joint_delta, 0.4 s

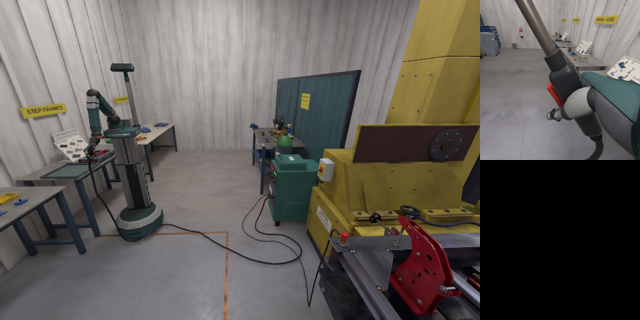R joints 7 35 132 -38 47, 578 -29 1228, 42 40 -81, 74 -68 5, 11, tips 16 28 128, 29 69 124, 5 39 99. Torso joints 978. Base. Camera 2299 838 1804, -90 21 -37, 23 97 0

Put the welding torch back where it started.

R500499498498500489t499513498i500500500m501491489 B510500508
